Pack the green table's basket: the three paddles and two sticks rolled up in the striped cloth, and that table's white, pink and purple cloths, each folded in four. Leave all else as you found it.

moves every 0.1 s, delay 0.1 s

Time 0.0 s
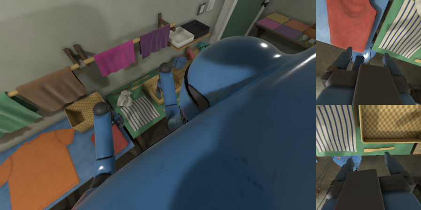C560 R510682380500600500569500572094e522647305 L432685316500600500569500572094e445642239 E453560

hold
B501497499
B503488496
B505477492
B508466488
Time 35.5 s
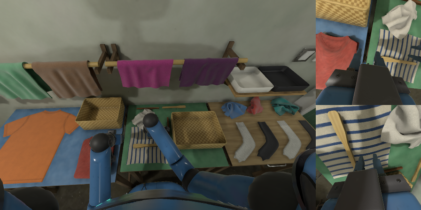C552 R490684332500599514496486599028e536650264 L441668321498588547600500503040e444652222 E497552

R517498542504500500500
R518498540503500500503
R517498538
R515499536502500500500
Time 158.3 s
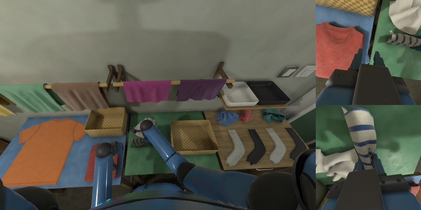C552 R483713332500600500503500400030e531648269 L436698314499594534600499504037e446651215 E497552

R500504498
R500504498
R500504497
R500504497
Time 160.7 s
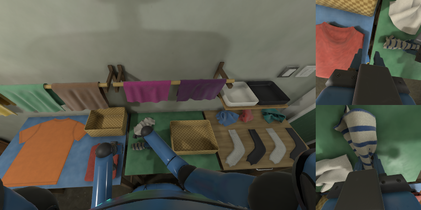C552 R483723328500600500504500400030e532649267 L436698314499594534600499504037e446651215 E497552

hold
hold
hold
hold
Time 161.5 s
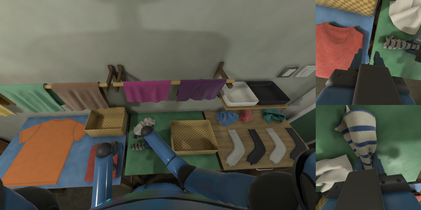C552 R483723328500600500504500400030e532649267 L436698314499594534600499504037e446651215 E497552

hold
hold
hold
hold
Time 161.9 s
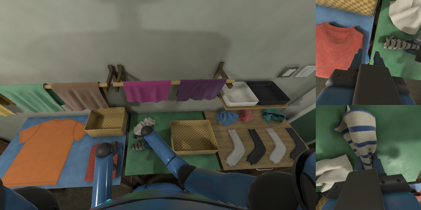C552 R483723328500600500504500400030e532649267 L436698314499594534600499504037e446651215 E497552

hold
hold
hold
hold
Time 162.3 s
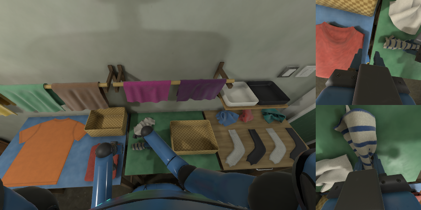C552 R483723328500600500504500400030e532649267 L436698314499594534600499504037e446651215 E497552

hold
hold
hold
hold
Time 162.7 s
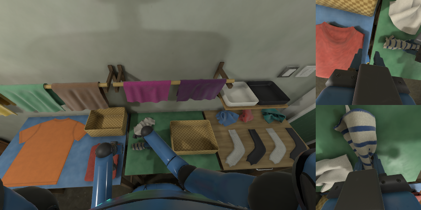C552 R483723328500600500504500400030e532649267 L436698314499594534600499504037e446651215 E497552

hold
hold
hold
hold
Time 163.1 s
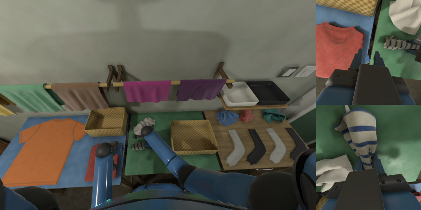C552 R483723328500600500504500400030e532649267 L436698314499594534600499504037e446651215 E497552

hold
hold
hold
hold
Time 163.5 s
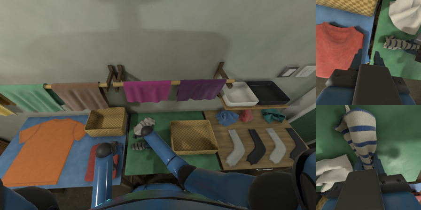C552 R483723328500600500504500400030e532649267 L436698314499594534600499504037e446651215 E497552

hold
hold
hold
hold
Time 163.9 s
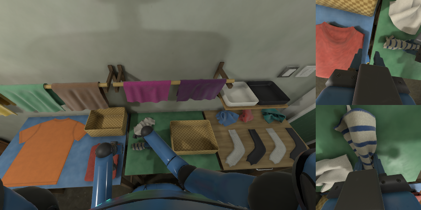C552 R483723328500600500504500400030e532649267 L436698314499594534600499504037e446651215 E497552

hold
hold
hold
hold
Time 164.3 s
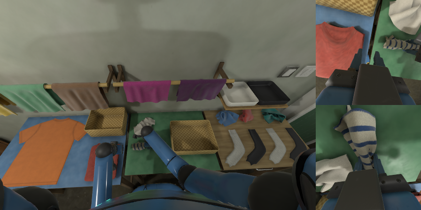C552 R483723328500600500504500400030e532649267 L436698314499594534600499504037e446651215 E497552

hold
R500500500500500500510
hold
hold
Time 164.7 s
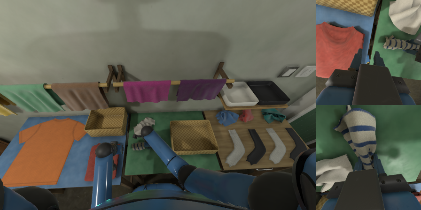C552 R483723328500600500504500400030e532649267 L436698314499594534600499504037e446651215 E497552

hold
R500500500499500500519
hold
R500500500500500500508
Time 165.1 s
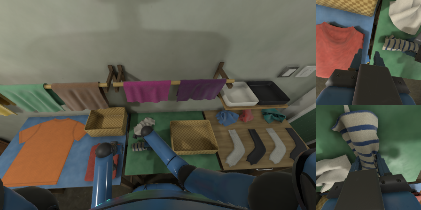C552 R483723328500600500504500400049e532648267 L436698314499594534600499504037e446651215 E497552

R500500500
R500499500500500500503
hold
R500496500
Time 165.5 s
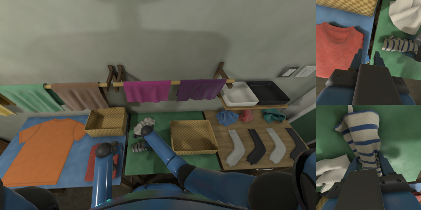C552 R483723328500600499504500400060e532648267 L436698314499594534600499504037e446651215 E497552

R500484500501500500500
R500473499502499500500
R500468499502498500500
R500471500502497500500
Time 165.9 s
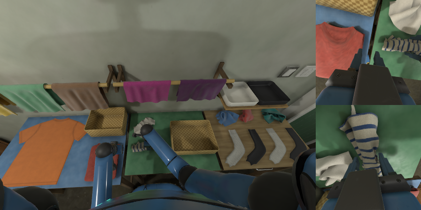C552 R483716328500600501504501400060e533649265 L436698314499594534600499504037e446651215 E497552

R501481500502495500500
R503490501502494499497
R505494502502493499500
R506495502502491500500
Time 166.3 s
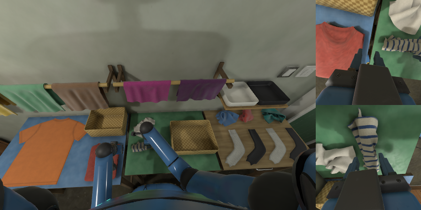C552 R483707328500600504511504401060e534650264 L436698314499594534600499504037e446651215 E497552

R508495501502489499500
R510495502502487499495
R511496503502486499500
R512497502502485499497
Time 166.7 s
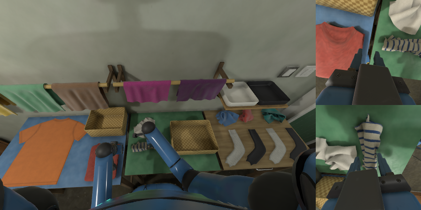C552 R487705329500600507528507404052e536651262 L436698314499594534600499504037e446651215 E497552

R512497502501484498500
R512497503501484498497
R513498503502484498500
R513498503502484498497
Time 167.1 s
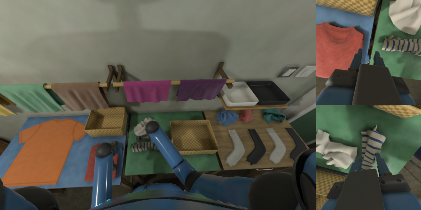C552 R492703330500600510550508414046e539651260 L436698314499594534600499504037e446651215 E497552

R513498503502484498500
R511498502502484498497
R510498502501485498500
R510498502501485498500
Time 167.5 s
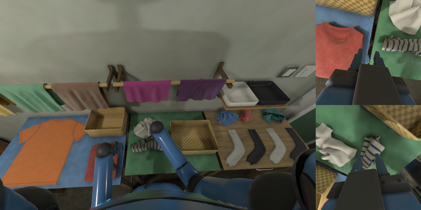C552 R498703331500599513571509430040e541652257 L436698314499594534600499504037e446651215 E497552

R509498502502484498500
R509499502502484498495
R509499501502484498500
R509499501502483497500
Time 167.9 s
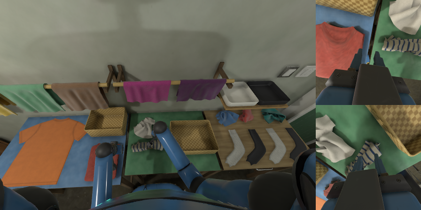C552 R502702332500599515586508449035e543653255 L436698314499594534600499504037e446651215 E497552

R509499502502482497500
R509498502502483497496
R509499501502483497500
R508499501502484497500
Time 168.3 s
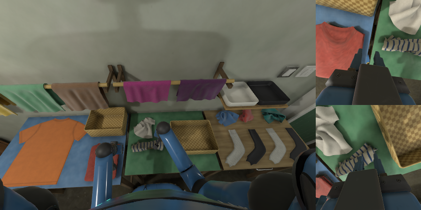C552 R506701333499598518596505474031e545653253 L436698314499594534600499504037e446651215 E497552

R506499501502486497500
R506499501502488497497
R505499501501490498500
R503500500500493498500
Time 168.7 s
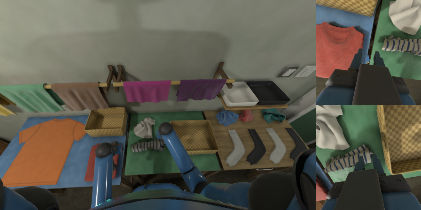C552 R509701333500598520600501497028e547653251 L436698314499594534600499504037e446651215 E497552

R502500500500496499500
hold
hold
R498502503498501500500 L505502506497500500497
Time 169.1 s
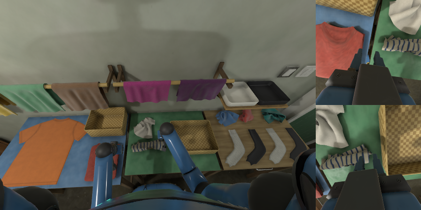C552 R510701333499598521600500504028e547653251 L436698314499594534600499504037e446651215 E497552

R497504506496501500500 L510504514493500500500
R496506509494500500500 L514506520490500500500
R495507511493500500500 L516507522488500499500
R495507511492500499500 L517508524487500499500
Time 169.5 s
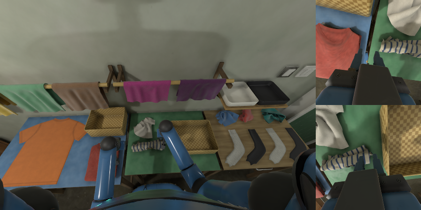C552 R509703336500599515600500503028e545653256 L440700320499597525600500504034e444653226 E497552

R495508511491500499500 L518508525487500499496
R495508511492500500500 L519507525487500499500
R495507511492500500500 L519507525487500499500
R495506510492500500500 L517506523488500499500
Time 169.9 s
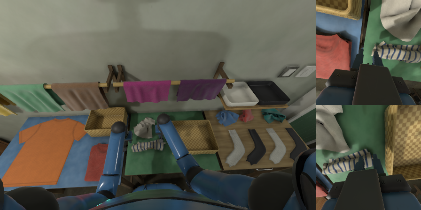C552 R507706340500600502600500503028e540650266 L448704330500600505600500504030e444653248 E497552

R496506509493500500500 L515506520490501499500
R497505507495500500500 L513505517492501500500
R497503505496500500500 L509503512494500500497
L505501506497500499497
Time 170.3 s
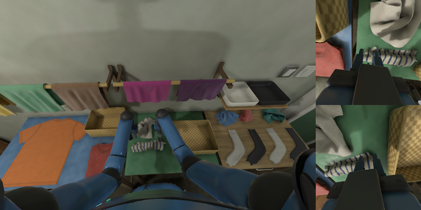C552 R505709344500600491600500503028e537646276 L455707339500599489600500503030e446649266 E497552

L502499501499500499497
L500499499
hold
hold
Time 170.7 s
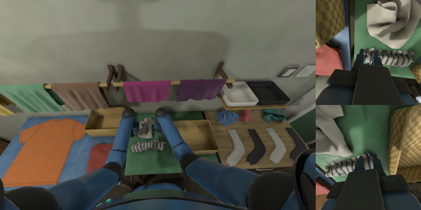C552 R505710345500599490600500503028e536645278 L456707341501599486600500503027e447648270 E497552

R500500501
hold
hold
hold
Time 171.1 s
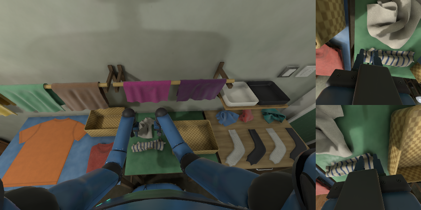C552 R505710345500599490600500503028e536645278 L456707341501599486600500503027e447648270 E497552

R499504497501500500500 L502505498501500501500
R499508495 L505510496503500501497
R499511493502500500500 L508514494503500500500
R498513492502500500500 L509516494503500500500
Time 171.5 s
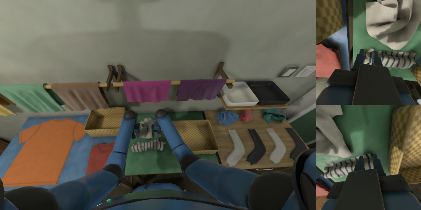C552 R504712344500600491600500503028e536646277 L458710340500599488600500503027e447649268 E497552

R498514492502500500500 L509517494504500500500
R498513493502500500500 L508516494504500500500
R498511493 L507513495503500500497
R499508495501500500500 L506510496502500500500
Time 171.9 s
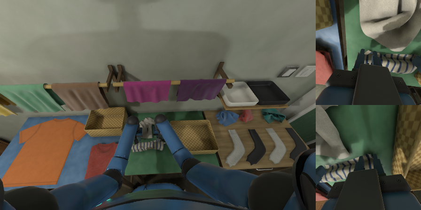C552 R503718341501600494600500503028e537647273 L461718337500600493600500503021e447650264 E497552

L503505498
hold
hold
hold
R500500500 L500500500501500500500
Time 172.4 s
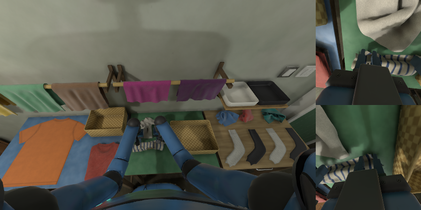C552 R503720340501600494600500503028e537648272 L463720337500600494600500503021e448651262 E497552

R500501500501500500500 L500501500
R500503499502500500500 L500503499501500500500
R500504499 L500504499502500500500
R500503499501500501500 L500503499
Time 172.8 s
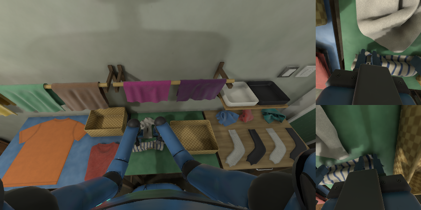C552 R503721340501600496600500503028e537648271 L462721336500600496600500504021e448651261 E497552

R500503500502500501500 L500503500501500500500
R500504500 L500503500502500500500
R500503500501499500500 L500503500
R500503500502499500500 L500503500501500500500
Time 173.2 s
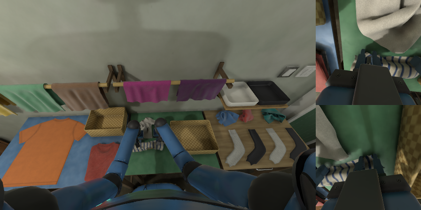C552 R503722340500600498600500503028e538648270 L462722336500600498600500504021e447651260 E497552

R500503499502500500500 L501504499502500500500
R500503499 L501504499
R500502500501500500497
R500500500501500500509
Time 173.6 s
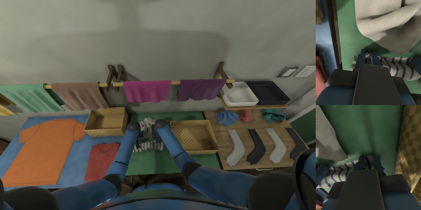C552 R503724340500600500600500504028e538649269 L463724336500600500600500504021e447651259 E497552

R500499500500500500500
R500500500
hold
hold
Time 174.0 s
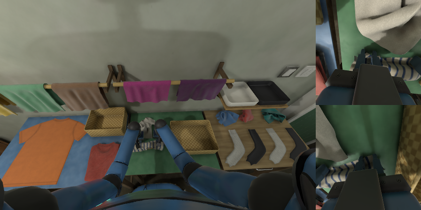C552 R503724340500600500600500504027e538649269 L463724336500600500600500504021e447651259 E497552

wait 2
L500501500
R500501500 L500502500
L500502500
R500501500 L500503500
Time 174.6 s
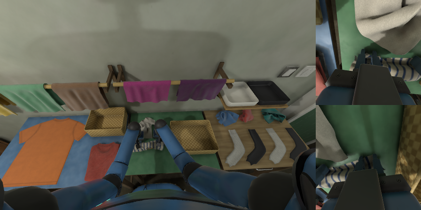C552 R503724340500600500600500504027e538649269 L463724336500600500600500504021e447651259 E497552

R500501500
R500501500500500500493 L499502499500500500495
R500501500
R500501500 L500503499
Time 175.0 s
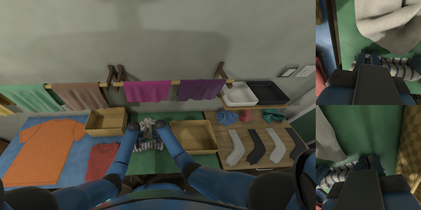C552 R503724340500600501600500504027e538649270 L463724337500600501600500504021e447651259 E497552

R500502500500500500504
hold
hold
R500502500500500500495 L499502499500500500496
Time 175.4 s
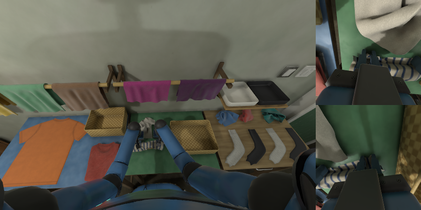C552 R503725340500600501600500504020e538649270 L463724337500600501600500504016e447651259 E497552

hold
L500503500
hold
hold
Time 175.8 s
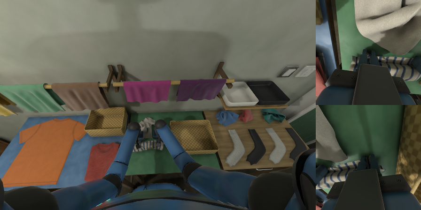C552 R503725340500600501600500504015e538649270 L463724337500600501600500504012e447651259 E497552

hold
R500502500499500500494 L499503499500500500496
hold
R500502500500500500500
hold
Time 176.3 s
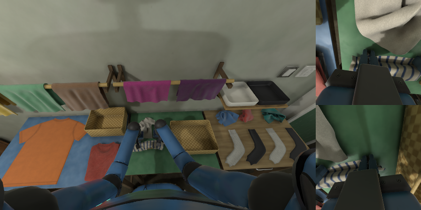C552 R503725340500600500600500504009e538649270 L463724337500600501600500504008e447651259 E497552

R501501500500500500497 L500503499500500500497
hold
R500502500500500500495
hold
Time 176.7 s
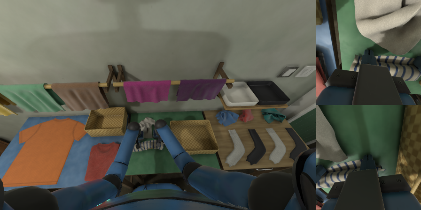C552 R503725340500600500600500504002e538649270 L463724337500600501600500504002e447651259 E497552

hold
hold
hold
hold
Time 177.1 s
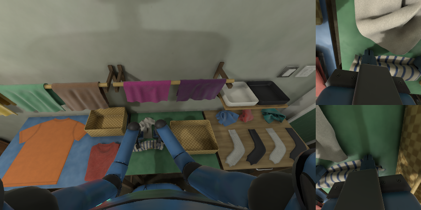C552 R503725340500600501600500504002e538649270 L463724337500600501600500504002e447651259 E497552

hold
hold
hold
hold
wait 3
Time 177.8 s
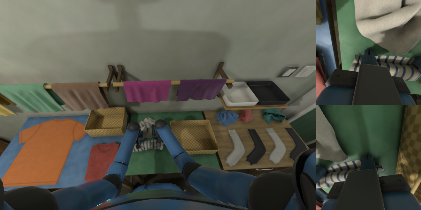C552 R503725340500600501600500504002e538649270 L463724337500600501600500504002e447651259 E497552

hold
hold
hold
hold
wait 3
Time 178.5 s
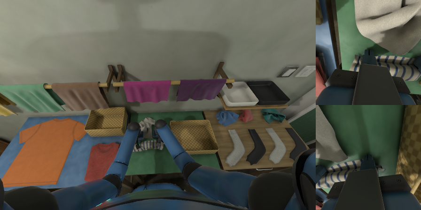C552 R503725340500600501600500504002e538649270 L463724337500600501600500504002e447651259 E497552

R500503500
hold
R501502500
hold
R500502500
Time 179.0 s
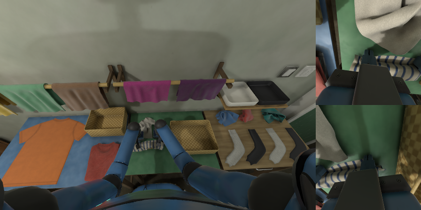C552 R503725340500600501600500504002e538649270 L463724337500600501600500504002e447651259 E497552

hold
hold
hold
hold
hold
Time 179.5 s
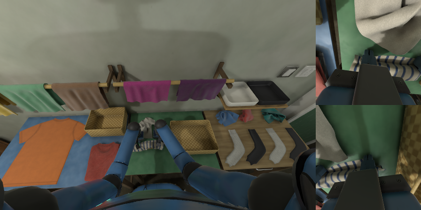C552 R503725340500600501600500504002e538649270 L463724337500600501600500504002e447651259 E497552

hold
hold
hold
hold
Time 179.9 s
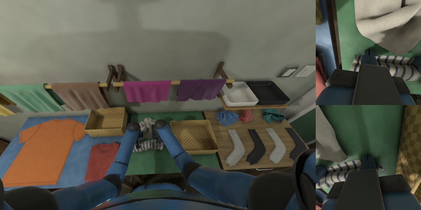C552 R503725340500600501600500504002e538649270 L463724337500600501600500504002e447651259 E497552

hold
hold
hold
hold
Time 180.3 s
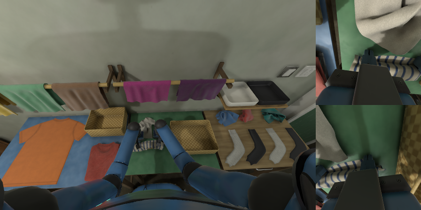C552 R503725340500600501600500504002e538649270 L463724337500600501600500504002e447651259 E497552

hold
hold
hold
hold
